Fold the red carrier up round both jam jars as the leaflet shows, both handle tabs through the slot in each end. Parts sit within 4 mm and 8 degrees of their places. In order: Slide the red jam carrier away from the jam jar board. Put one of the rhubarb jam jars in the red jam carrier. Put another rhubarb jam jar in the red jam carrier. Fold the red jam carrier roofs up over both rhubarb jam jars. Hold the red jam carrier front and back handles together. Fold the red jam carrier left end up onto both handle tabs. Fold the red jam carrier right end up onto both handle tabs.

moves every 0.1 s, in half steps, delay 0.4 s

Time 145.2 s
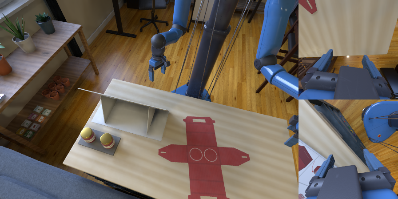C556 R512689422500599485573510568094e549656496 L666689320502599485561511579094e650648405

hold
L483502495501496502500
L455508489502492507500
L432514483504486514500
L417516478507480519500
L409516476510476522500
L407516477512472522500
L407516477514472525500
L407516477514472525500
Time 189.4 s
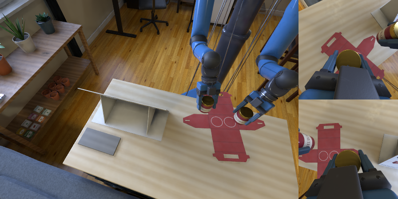C556 R572674351506588452401500487063e574650455 L607672337452585477457500590062e662656420

R552544500501490498500 L537540517501508498500
R531536501498494499500 L522534510501506498500
R513520499498498499500 L509518505
L503504503
hold
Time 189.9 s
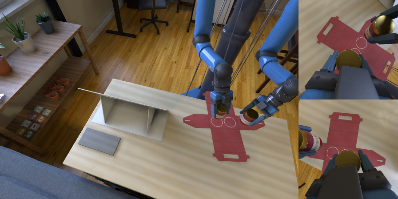C556 R592688351513588454404500474063e578651456 L621686343449585483468500595062e665656429

hold
hold
hold
L499498502
L497498503
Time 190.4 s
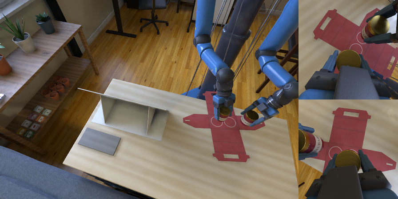C556 R596693351514587454404500471063e579651457 L624691344450585485471500596062e665656431

hold
hold
hold
R498514499
R496532499
R496540499
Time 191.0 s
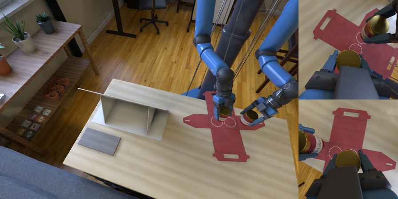C556 R596693351514587454404500471063e579651457 L623691345450585485471500596062e665656431

R496538499
R498530499
R499520502
R499510502
R499508502500500500523
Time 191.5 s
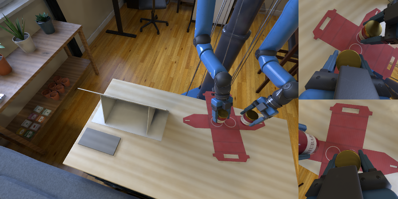C556 R596702350514587454404500471063e578651457 L623691345450585485471500596062e665656431

hold
hold
hold
hold
hold
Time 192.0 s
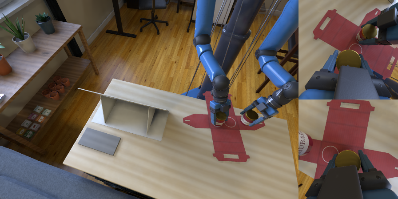C556 R595705350514587453404500471063e578651457 L623691345450585485471500596062e665656431

hold
hold
R497474516
R492450535
R489452561502506501500
R491468583504514501481
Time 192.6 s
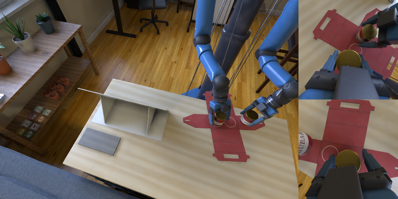C556 R595705350514587454404500471086e578651457 L623691345450585485471500596062e665656431

R494488600504520501500
R494506607506524500500 L497498503
R494514608506526500500 L485500508
R494514607506526502500 L468502516498500501500
R495514603504524501500 L455502520
